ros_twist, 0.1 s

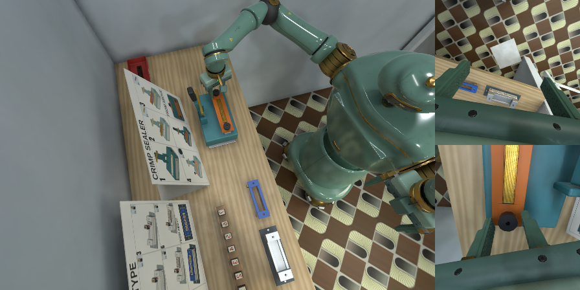R 598 -366 96, 0 -1 -100, 99 15 0, 42. L 381 239 278, 0 0 -100, 0 100 0, 110. Base. Camera 794 144 876, -13 -35 -93, -92 39 -2

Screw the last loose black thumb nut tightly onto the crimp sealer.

right_twist: {linear: {x: 0.001, y: -0.001, z: -0.005}, angular: {x: -0.03, y: -0.02, z: 0.02}}
right_gripper: {position: 0.042}
left_twist: {linear: {x: 0.000, y: 0.000, z: 0.000}, angular: {x: 0.00, y: 0.00, z: 0.00}}
left_gripper: {position: 0.110}
cmd_vel: {linear: {x: 0.000, y: 0.000}, angular: {z: 0.00}}
